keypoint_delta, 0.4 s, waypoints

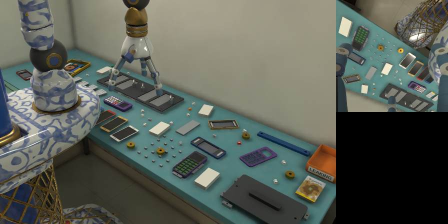R -79 423 877, 0 100 0, -78 0 63, 142, tips 0 -82 147, 71 41 147, -71 41 147. Base. Camera 1516, 1 51 86, 100 -2 0

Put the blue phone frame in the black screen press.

R511513548479500503520500497t500513500i489494500m511494500 B500500500
